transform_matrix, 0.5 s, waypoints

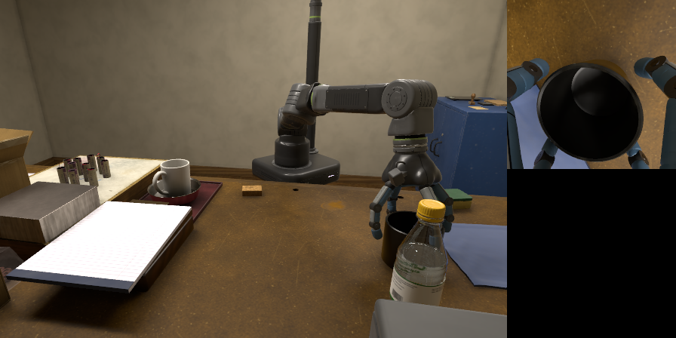R 689 -252 76, 24 -9 -97, -86 45 -25, 121, tips 0 -68 147, 69 0 147, 0 69 146, -68 0 147. Camera 979 -807 404, -79 51 -34, 55 84 -1
matrix: -0.453 -0.858 0.241 0.689 -0.891 0.446 -0.086 -0.252 -0.034 -0.254 -0.967 0.076; gripper: 0.121; thumb: 0.000 -0.068 0.147; index: 0.069 0.000 0.147; middle: 0.000 0.069 0.146; ring: -0.068 0.000 0.147

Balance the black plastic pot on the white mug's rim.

matrix: -0.452 -0.859 0.242 0.692 -0.891 0.445 -0.087 -0.254 -0.033 -0.255 -0.966 0.061; gripper: 0.112; thumb: 0.000 -0.061 0.147; index: 0.063 0.000 0.147; middle: 0.000 0.063 0.146; ring: -0.062 0.000 0.147
